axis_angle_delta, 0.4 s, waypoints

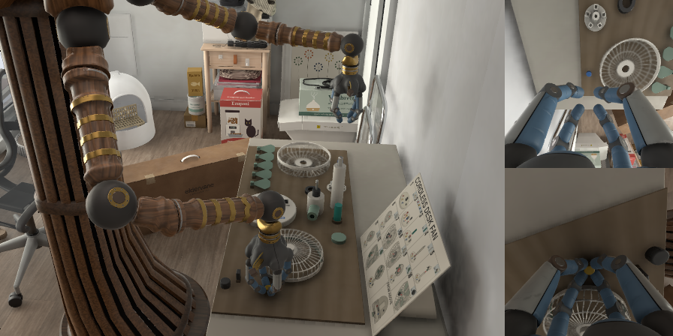R 554 -345 807, 0 -1 -100, -45 89 -1, 15, tips 0 -16 178, 17 0 178, 0 19 178, -17 0 178. L 790 406 1000, 0 0 -100, -70 -71 0, 33, tips 0 26 179, 26 0 178, 0 -26 178, -27 0 178. Base. Camera 623 -1470 1886, -9 85 -52, 99 10 0

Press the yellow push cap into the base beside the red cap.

right position: 0.0 0.1 1.4; rotation: 0.03 0.02 1.00 0.3; gripper: 0.0; thumb: 0.0 2.4 -1.5; index: -3.2 0.0 -2.3; middle: 0.0 -3.4 -2.4; ring: 3.4 0.0 -2.4
left position: 0.0 0.0 0.0; gripper: 3.4; thumb: 0.0 0.0 0.0; index: 0.0 0.0 0.0; middle: 0.0 0.0 0.0; ring: 0.0 0.0 0.0
base: 0.0 0.0 0.0
